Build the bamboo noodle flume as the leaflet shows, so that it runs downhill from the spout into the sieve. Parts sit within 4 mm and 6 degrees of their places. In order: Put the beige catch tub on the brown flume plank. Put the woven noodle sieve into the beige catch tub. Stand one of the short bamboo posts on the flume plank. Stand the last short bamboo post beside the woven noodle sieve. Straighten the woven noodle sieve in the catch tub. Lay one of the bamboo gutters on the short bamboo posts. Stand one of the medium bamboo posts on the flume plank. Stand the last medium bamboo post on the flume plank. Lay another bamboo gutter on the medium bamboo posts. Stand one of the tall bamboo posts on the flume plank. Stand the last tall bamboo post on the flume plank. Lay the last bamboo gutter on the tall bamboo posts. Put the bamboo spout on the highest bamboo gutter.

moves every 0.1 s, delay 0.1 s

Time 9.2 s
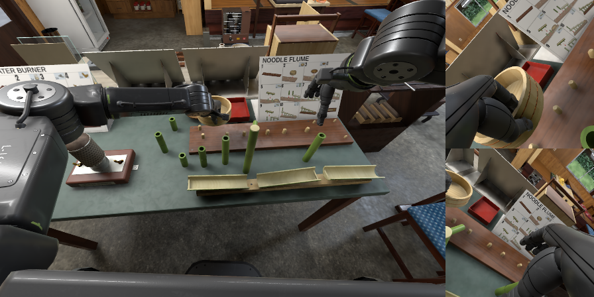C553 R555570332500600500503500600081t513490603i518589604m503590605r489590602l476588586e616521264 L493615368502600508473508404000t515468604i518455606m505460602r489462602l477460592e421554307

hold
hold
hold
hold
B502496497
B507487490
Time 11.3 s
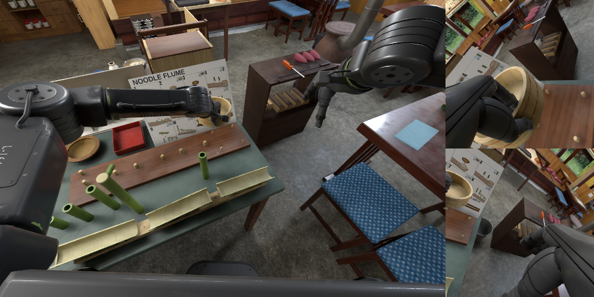C554 R554570332499600500503500600081t513490603i518589604m503590605r489590602l476588586e615521264 L492616367502600508473508404000t515468604i518455606m505460602r489462602l477460592e419554307

hold
hold
Li496530482m500508495
hold
R501500499
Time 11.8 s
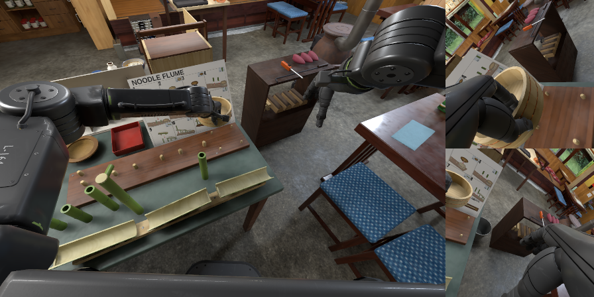C553 R555570332500600500503500600081t513490603i518589604m503590605r489590602l476588586e617521264 L494615368502600508473508404000t515468604i518455606m504460602r489462602l477460592e421554307

Lm501506496
hold
hold
Lm502504497
hold
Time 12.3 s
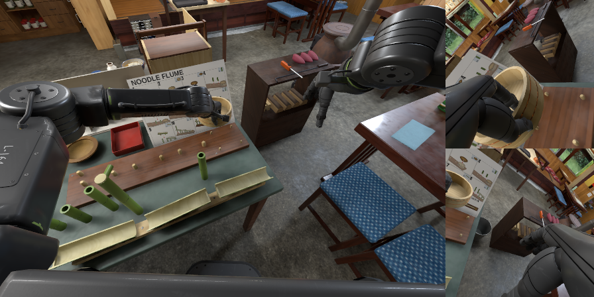C553 R555570332500600500503500600081t513490603i518589604m503590605r489590602l476588586e617521264 L494615368502600508473508404000t514468604i518455606m502461602r489462602l477460592e421554307

hold
Lm500508495
L501503499
L505512499501498500500
L511525499502496499500m501506496
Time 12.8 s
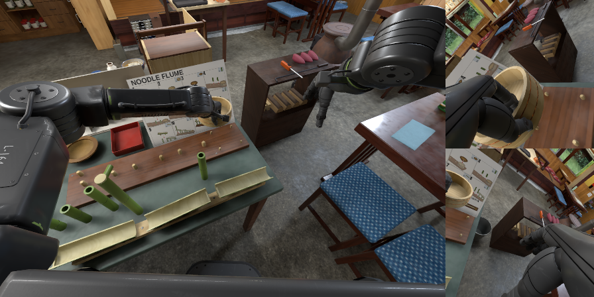C553 R555570332500600500503500600081t513490603i518589604m503590605r489590602l476588586e617521264 L494616368502600508473508404000t514468604i518455606m503460602r489462602l477460592e421555308

L518539499503494499500
L523549500504492499500e533535505
L526556500505490499500m502505497r502508496e539540503
L526556500505490499500e541541500
L524552499505491499500r503509495l499501500e539539497
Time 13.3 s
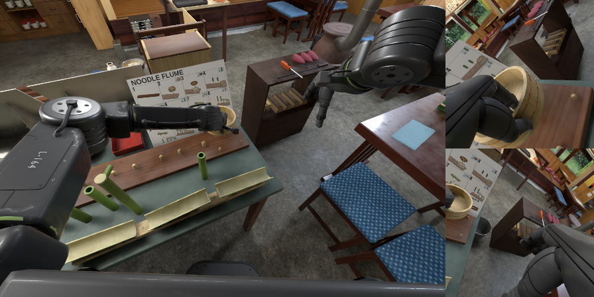C553 R555570332500600500503500600081t513490603i518589604m503590605r489590602l476588586e616521264 L501633368502599511482512402000t514468604i518455606m504460602r488462602l477460592e433567309

L519541499504494499500m499508495r504510494e533532496
L512526498503496500500m498509494r503508495e523519497
Lr500504497l499501499e512510498
hold
Lm500507495r501507496
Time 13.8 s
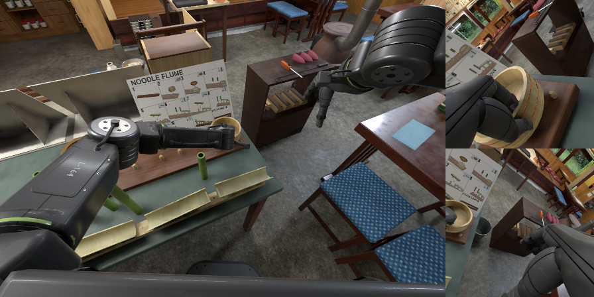C553 R555570332500600500503500600081t513490603i518589604m503590605r489590602l476588586e616521264 L507646368501599515489515402000t515468604i518455606m505460602r490461602l477460592e441575308

Lr501506496l500502499
Lm500507496r502508496
L500499500500500500500m502504498r503509495
L500499500497500501500m501505497r502508496l499501500
L500499500496500501500m499508495r500504498
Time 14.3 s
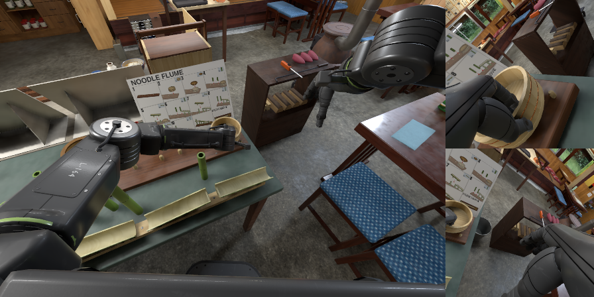C553 R555570332500600500503500600081t513490603i518589604m503590605r489590602l476588586e616521264 L508646369501599515489515402000t514468604i518455606m504460602r492462602l477460592e442575308

L500501500r499501499l500501500
L499503499m500507496r501506496l500502499
L499505499m499508494
L499506499
L499507499m498510493
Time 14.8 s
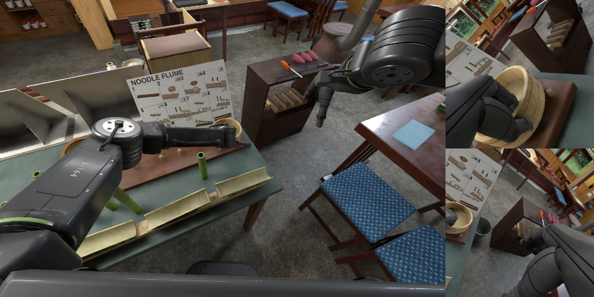C553 R555570332500600500503500600081t513490603i518589604m503590605r489590602l476588586e616521264 L508648369500599512489512401000t514468604i518456606m505460602r490461602l477459592e443576308

L499507499m499508495l500502500
L499507499
L499506498
L499506498
L499505499
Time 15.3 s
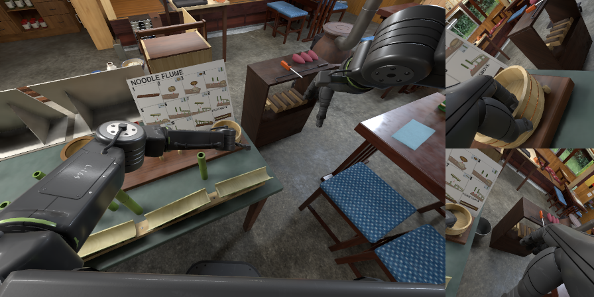C553 R555570332500600500503500600081t513490603i518589604m503590605r489590602l476588586e616521264 L508651369500599512489511401000t514468604i518456606m505460602r490461602l477460592e444578307

L499504499
hold
hold
hold
L499500499t497466481i496526485m500507496r501505497l500501499
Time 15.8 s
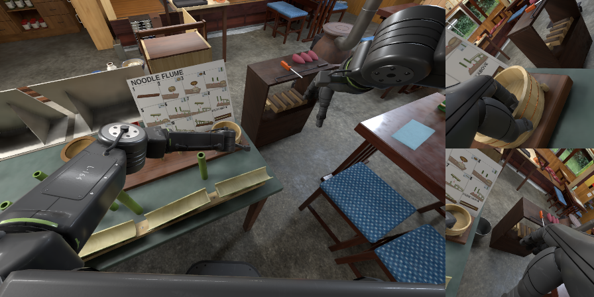C553 R555570332500600500503500600081t513490603i518589604m503590605r489590602l476588586e616521265 L508652369500599512489512401000t514468604i518456606m505460602r490461602l477460592e444578307

Lt497485494i499512495m500503498r501502499l500501500
Lt500501500i500499500m501500500r500499500l500499500
L499499499m502498500
Lt499501499i499498500m500498500r500498500
L499497499t499501500i499498500m500497500r500497500l500499500
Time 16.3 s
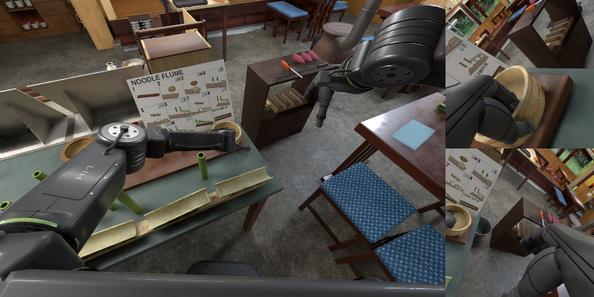C553 R555570332500600500503500600081t513490603i518589604m503590605r489590602l476588586e616521264 L508651369500599512489512401003t515471604i518453606m505459602r490460602l477459592e444578307

L499488499t499503500i500495500m501495501r500495500l500496500
L498477499t499509500i499488499m500488502r500485501l499483501e494485505
L495462499499498500500t498513500i500485499m500485502r500483501l499482500
L488453498499496500500t499516500i500483499m499481502r500482500l500479500
L472453498499492500500t499517500i500483499m499480501r500483500l500481499
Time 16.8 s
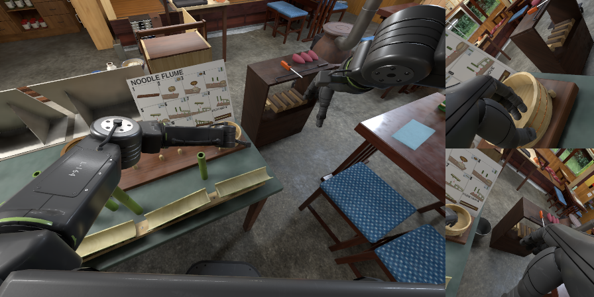C553 R555570332500600500503500600081t513490603i518589604m503590605r489590602l476588586e616521264 L507642369500599511491511401031t513484604i518438605m505442605r490442602l477440593e441572309

L454460497499489500500t500511500m499485501r500488500e460475500
L440472497498487500500i500494500m499491500r500489500l501494499e454481495
L431483497498485500500t500502500l501498500e452485491
L427491497498484500500e452490487
L425497497498483500500l500499500e453492484
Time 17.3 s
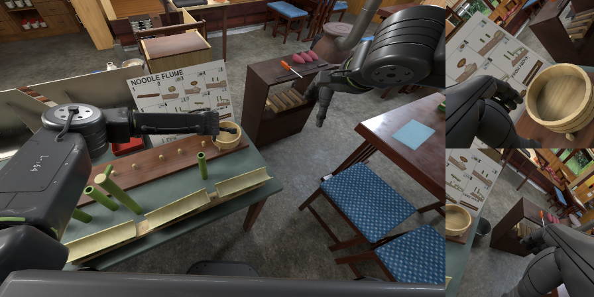C553 R555570332500600500503500600081t513490603i518589604m503590605r489590602l476588586e617521264 L485631368498599510508510401056t513495604i518426605m503427605r490426602l477426592e423565307

L425499497498483500500l500498500e456496482
L425499497498482500500e459495481
L425499497498482500500e462496480
L425499497498481499500e464495479
L425500497499481499500e466496478
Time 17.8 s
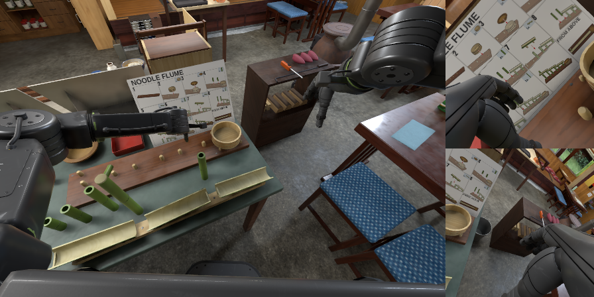C553 R555570332500600500503500600081t513490603i518589604m503590605r489590602l476588586e617521264 L456631367497600507531507405056t513495605i518426605m503426605r490426602l478426592e407563299

L426500497499480499500e469496478
L426500497499480500500e472497478
L426499497498480500500e474496478
L426499496498481500500e478496481
L426499496498481499500e478496479
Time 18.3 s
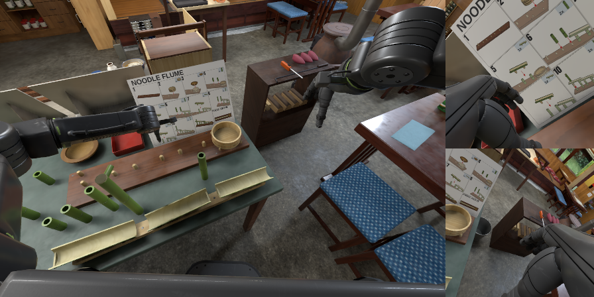C553 R555570332500600500503500600081t513490603i518589604m503590605r489590602l476588586e617521264 L427631366497600504555505417056t513495605i518426605m503426605r490426602l478426592e395562290

L427499497499481499500e482497482
L426499497499481499500e484498483
L426499497499481499500e487498485
L426499497499481499500e490499488
L427500496499482499500e492499490
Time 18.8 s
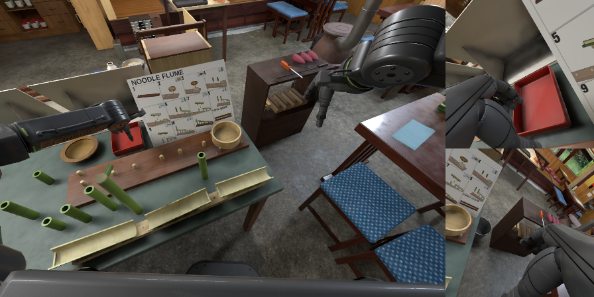C553 R555570332500600500503500600081t513490603i518589604m503590605r489590602l476588586e617521264 L399631365498600501575502433056t513495605i518426605m503426605r490426602l478426592e388560283

L427501496500482500500
L427504496500483500500
L428508496500484500500
L433518497500485499500
L440527497500486500500
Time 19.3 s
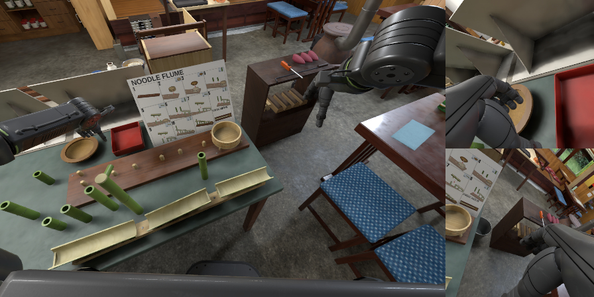C553 R555570332500600500503500600081t513490603i518589604m503590605r489590602l476588586e617521265 L370634364500600500588500452056t513495605i518426605m503426605r490426602l478426592e387562281

L455534497500488500500
L471536497500490500500
L486527498
L495516498
hold
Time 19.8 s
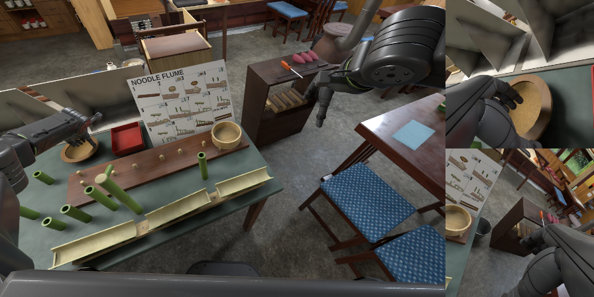C553 R555570332500600500503500600081t513490603i518589604m503590605r489590602l476588586e617521264 L358646364501600500593499463056t513495605i518426605m503426605r490426602l478426592e394570286

hold
hold
hold
L501503498t500497500i500503500m500503500r500502500l499501500
L501508497t500495500i500505500m500505500r500505500l499503500
L501513497t500495500i500505500m500505500l499502500
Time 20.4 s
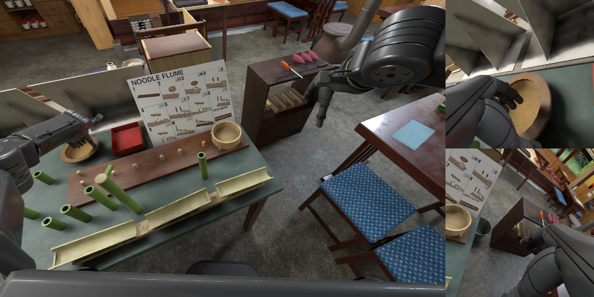C553 R555570332500600500503500600081t513490603i518589604m503590605r489590602l476588586e617521264 L358647363500600500593500464053t513494605i518428605m503428605r490427602l478428593e395571287

L501517497t500495500i500505500m500505500r500505500l499500499
L501516497t500496500i500505500m500505500r500505500l499498498
L501514498t500496500i500505500m500505500r500505500
Lt500496500i500505500m500505500r500505500l500494498
Lt500496500i500505500m500505500r500505500l500494499
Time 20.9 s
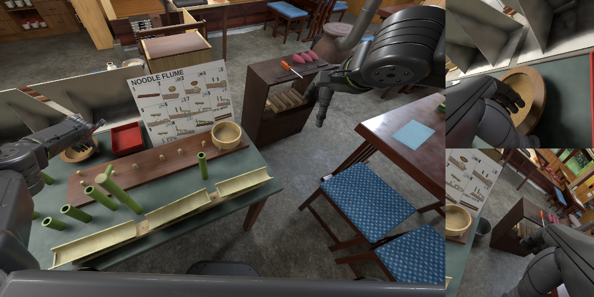C553 R555570332500600500503500600081t513490603i518589604m503590605r489590602l476588586e617521264 L358653363501600500593499464039t513487605i518436605m503436605r490435602l477430592e398575288

Lt500496500i500505500m500505500r500505500
Lt500496500i500505500m500505500r500505500
Lt500496500i500505500m500505500r500505500
Lt500496500i500505500m500505500r500505500
Lt500496500i500505500m500505500r500505500
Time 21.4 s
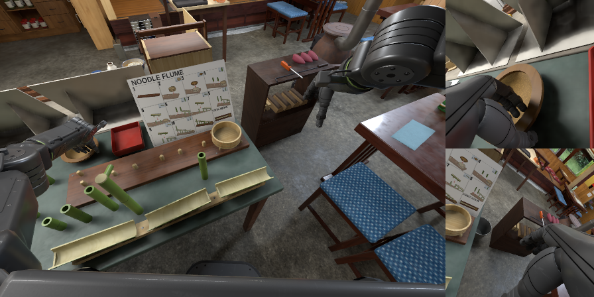C553 R555570332500600500503500600081t513490603i518589604m503590605r489590602l476588586e617521264 L358654363500600500593500464025t513482605i518444605m503443605r490442602l477425591e398575288

Lt500496500i500505500m500505500r500505500
Lt500496500i500505500m500505500r500505500
Lt500495500i500506500m500505500r500506500
Lt499500500i500500499m500505500r500506500
Lm500505500r500506500
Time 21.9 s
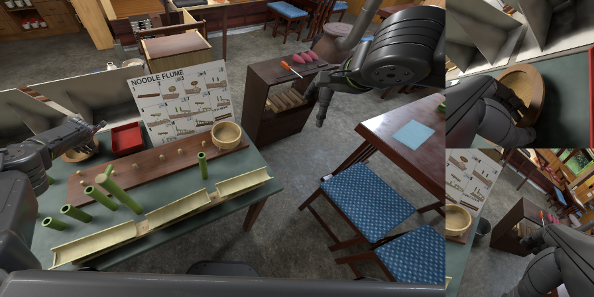C553 R555570332500600500503500600081t513490603i518589604m503590605r489590602l476588586e617521265 L358654363500600500593500464015t513478605i518449606m503451605r490450602l477425591e398575288

Lm500505500r500506500
Lt501489497i499506499m500501499l500502500
Lt502480494i499511498m500501498r500502500l500502501
Lt502480494m500501498r500502499
L500498498t501482495m500503498r500503498
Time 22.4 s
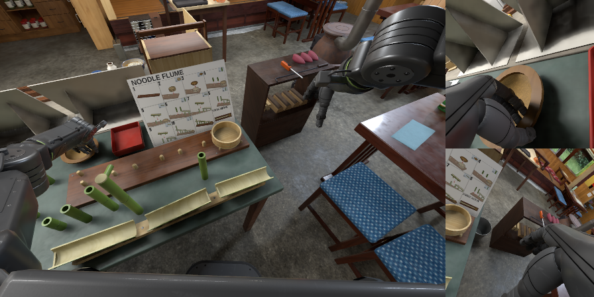C553 R555570332500600500503500600081t513490603i518589604m503590605r489590602l476588586e617521265 L358654363500600500593500464013t513477604i517450605m503453605r490455603l477426592e398575288

L500488499l501500500
L501474499500501500500i500510496r501504498l500499500e486480495
L502457499500504500500t500482494
L505445497500508500500i500511496
L511435495500511500500t500480493i499512496
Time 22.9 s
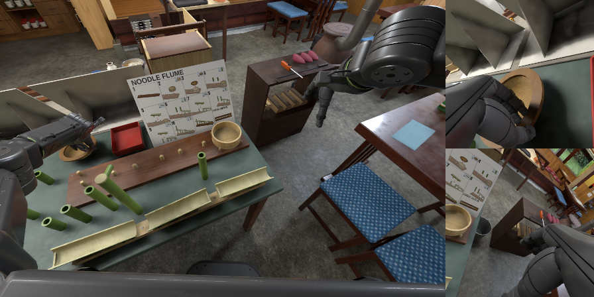C553 R555570332500600500503500600081t513490603i518589604m503590605r489590602l476588586e617521264 L358646363500600500592500462012t514476604i518450606m503454604r490455603l476425592e392568285

L518431494500514500500t500478492i499513495m501504499
L529432493500516499500
L539436491499517499500i500514494
L550445489499518499500m500504498r500505498e484478477
L559455487499519500500e488482481
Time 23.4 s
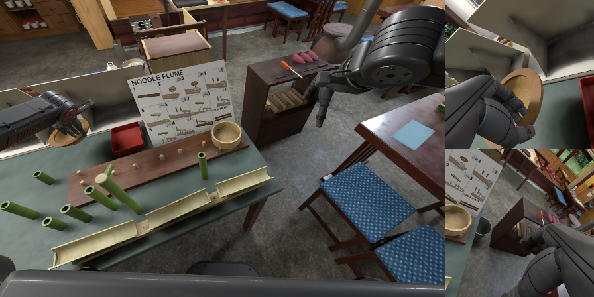C553 R555570332500600500503500600081t513490603i518589604m503590605r489590602l476588586e617521265 L368621361500600500583500445011t513475604i518450605m504453606r490456602l476425592e381556273

L566467486500519500500e492487487
L571478485500520500500
L574487484499520499500
L575493485499521499500
L576496487499521499500
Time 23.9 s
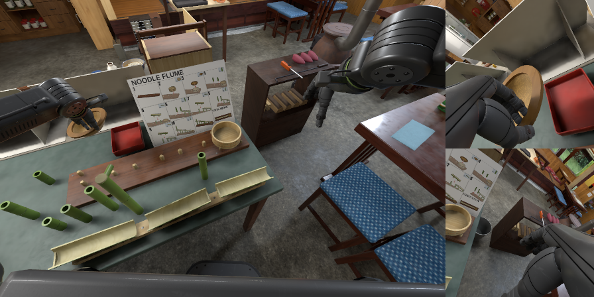C553 R555570332500600500503500600081t513490603i518589604m503590605r489590602l476588586e617521265 L393610356500600500566500425011t513475604i518450605m504453605r489456602l476425592e379553269

L577498489499521499500e508498516
L577499492499521499500
L577499495499522499500
L577499498500522499500
L577499501500522499500
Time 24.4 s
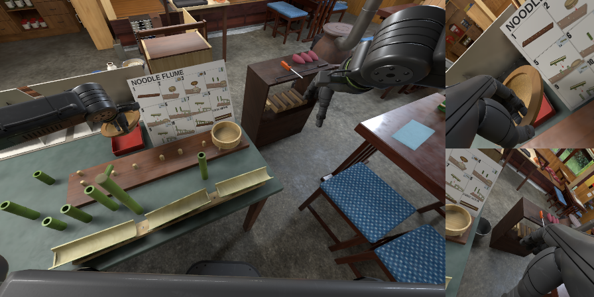C553 R555570332500600500503500600081t513490603i518589604m503590605r489590602l476588586e617521265 L423610353500600499543499410011t513475604i518450605m504453605r489456602l476425592e383553277

L577499503500521499500e528500537
L577499506500521499500e533500539
L576499509500521500500e537498540
L575499512500521500500
L574500515500521500500
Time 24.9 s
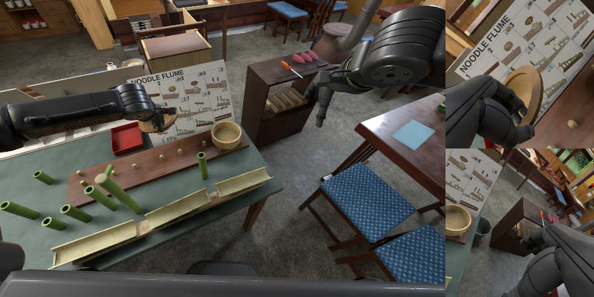C553 R555570332500600500503500600081t513490603i518589604m503590605r489590602l476588586e617521265 L453610356500600498515498401011t513475604i518450605m504453605r489456602l476425592e396553292

L574501517500520499500
L573504518500519499500t499479493m500505497l501500500e551503534
L572508518500519499500
L570516518500518500500
L566524518501517500500
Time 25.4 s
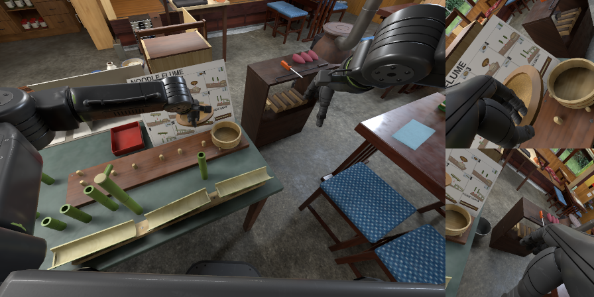C553 R555570332500600500503500600081t513490603i518589604m503590605r489590602l476588586e617521264 L481611363500600497488497401011t513476604i518451605m503453605r489456603l476425592e415554305

L558536515501516499500
L547545512501515499500
L532550508501513499500e536528506
L519547505501510499500
L508533502501507500500
